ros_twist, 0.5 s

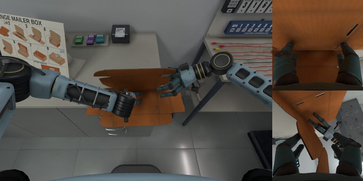R 451 -110 1036, 0 85 -53, -96 15 23, 78, tips 18 -46 132, 19 48 131, -19 48 131, -19 -48 131. L 458 42 920, 61 1 -79, -1 100 1, 112, tips 19 67 131, 19 -68 130, -19 -66 131, -19 66 131. Base. Head 0 56. Camera 121 -1 1486, 55 0 -83, 0 -100 0

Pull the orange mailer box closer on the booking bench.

right_twist: {linear: {x: 0.111, y: -0.105, z: 0.002}, angular: {x: 0.00, y: 0.31, z: -0.19}}
right_gripper: {position: 0.077}
right_thumb: {thumb_x: 0.000, thumb_y: 0.002, thumb_z: -0.001}
right_index: {index_x: 0.000, index_y: -0.007, index_z: 0.000}
right_middle: {middle_x: 0.000, middle_y: -0.007, middle_z: -0.001}
right_ring: {ring_x: 0.000, ring_y: 0.005, ring_z: 0.000}
left_twist: {linear: {x: 0.012, y: -0.001, z: -0.010}, angular: {x: -0.01, y: 0.62, z: 0.01}}
left_gripper: {position: 0.104}
left_thumb: {thumb_x: 0.000, thumb_y: -0.001, thumb_z: 0.002}
left_index: {index_x: 0.000, index_y: 0.007, index_z: 0.003}
left_middle: {middle_x: 0.000, middle_y: 0.000, middle_z: 0.000}
left_ring: {ring_x: 0.000, ring_y: 0.000, ring_z: 0.000}
cmd_vel: {linear: {x: 0.000, y: 0.000}, angular: {z: 0.000}}
head: {pan: 0.00, tilt: 0.00}
